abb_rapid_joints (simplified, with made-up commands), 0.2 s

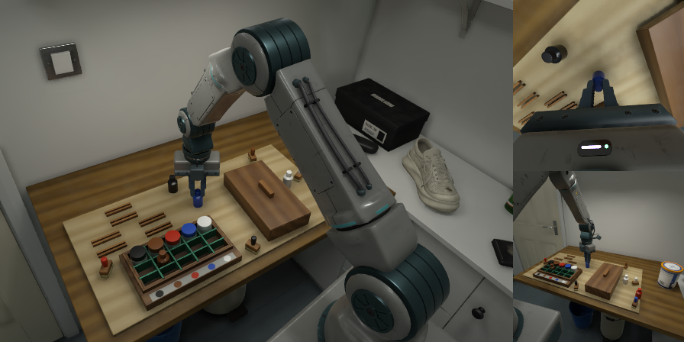R joints 1 48 -5 95 6 37 27, 607 -43 63, 0 0 -100, -59 -81 0, 15. Torso joints 565. Base. Camera -8 389 787, 52 -55 -65, -67 -74 9
MoveAbsJ [0.9,48.0,-5.0,95.1,6.3,37.1,27.0], v10, fine, tool0;
g_MoveTo 15.1;
Set_torso [565.5];
Set_base [0.0,0.0,0.0];

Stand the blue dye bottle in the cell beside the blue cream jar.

MoveAbsJ [0.7,46.1,-5.2,95.6,6.2,38.5,27.2], v80, fine, tool0;
g_MoveTo 11.1;
